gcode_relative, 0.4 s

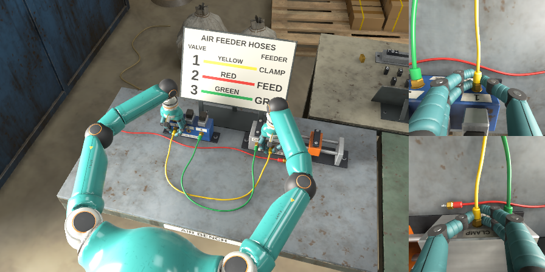R 662 -213 57, 0 1 -100, -5 100 1, 8, tips 0 -12 144, 12 12 146, -12 14 146. L 644 181 55, -1 -1 -100, -5 100 -1, 8, tips 0 13 144, 12 -12 146, -12 -13 146. Base. Camera -278 -295 1246, 60 23 -77, 31 -95 -4

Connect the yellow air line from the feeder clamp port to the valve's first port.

T1 G91 G1 X-7.0 Y0.2 Z-0.1 A0.0 B0.0 C0.0 S0.0
T2 G91 G1 X-7.1 Y-0.7 Z0.2 A0.0 B0.0 C0.0 S0.0
M100 (base) 0.1 0.0 0.0
